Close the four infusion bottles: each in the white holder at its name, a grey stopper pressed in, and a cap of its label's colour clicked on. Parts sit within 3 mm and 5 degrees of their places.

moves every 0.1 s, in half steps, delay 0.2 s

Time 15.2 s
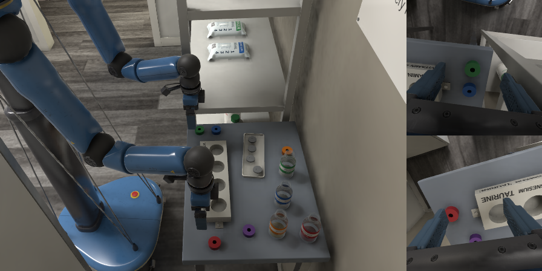C547 R495725380500600500506500600094e422686408 L484726478500600500506500600094e418690516

hold
R500494500 L500494500
R500480500e500482500 L500480500e500482500
R500464500e500464500 L500464500e500464500
R498456500e500456500 L498456500e500456500
R498462500e498458500 L498462500e498458500
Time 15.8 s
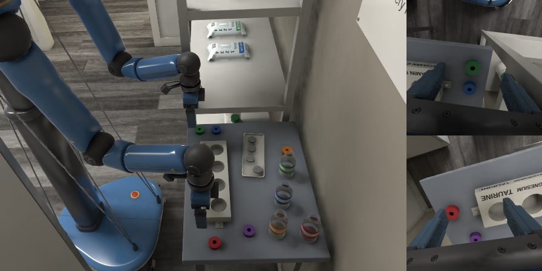C547 R495722380500600500506500600094e422685408 L484722478500600500506500600094e418689516

R498472500e498468500 L498472500e498468500
hold
hold
hold
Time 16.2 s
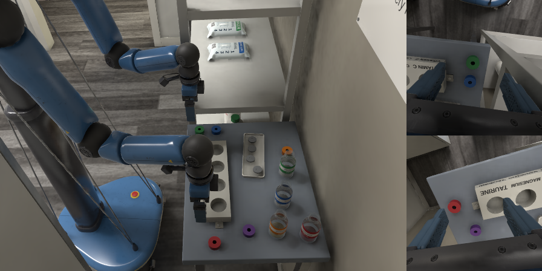C547 R494715380500600500506500600094e422676408 L484715478500600500506500600094e417680516

hold
hold
R509486507500502498500 L483498480500500498500
R524476513499502494500 L464496461499500496500
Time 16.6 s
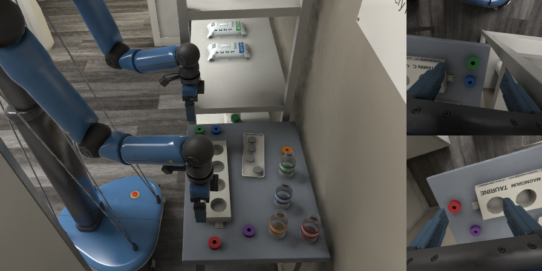C547 R495715380500600500506500600094e422676408 L484715478500600500506500600094e418680516

R546472521500504488500 L444496452499500492500
R565472531499506482500 L430498454499500490500
R576474537497508478500 L428500477500500488500
R579478541497508478500 L432502506500500488500
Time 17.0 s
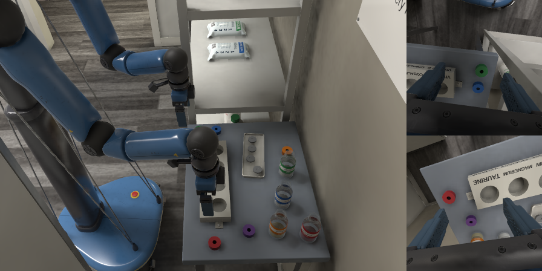C547 R504710385509600499509500600094e426674409 L473715469505600500506500600094e410682516

R572482538497508482500 L436506542498500488500
R559486530498506484500 L440508572498500488500
R541494520498504488500 L442510588499500490500
R524502513499502492500 L445510591499500492500
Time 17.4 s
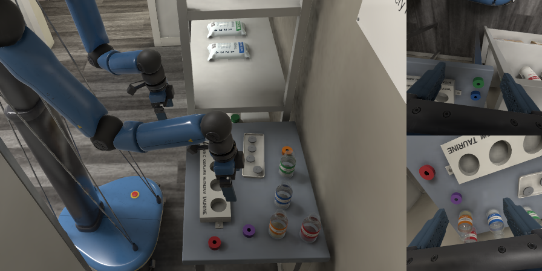C547 R520706393522597496515500599094e432672412 L459716476515599499506500600094e394685528

R511502506 L447510593499500494500
L447508593
L448508595502500500500
L448510597502500502500
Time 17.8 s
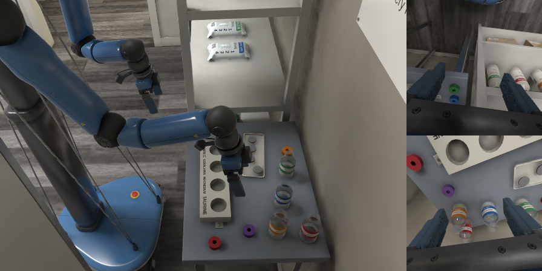C547 R523706395525597496516501599094e433671413 L448718494520598498506501600094e379683541

L450510597501500504500
L450510595501500504500
L452510586503500504500
L459510575503500504500
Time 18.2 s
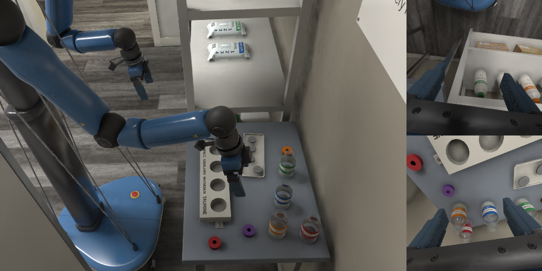C547 R523706395525597496516500599094e433671413 L436720518517598498506501600094e350673544

L472510555
L483510535
L492508517502500502500
hold
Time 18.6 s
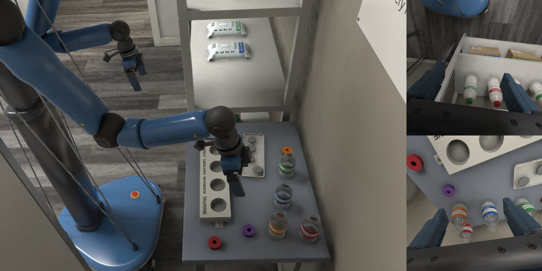C547 R523706394525597496516500599094e433671413 L429722530516599499506500600094e340668527

hold
hold
hold
B504498503
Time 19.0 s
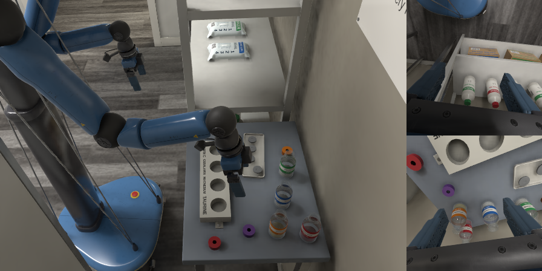C547 R523706394525597496516500599094e433671413 L428723531515599499506500600094e340668527

B512494508
B521489513
B528486517
B532484520
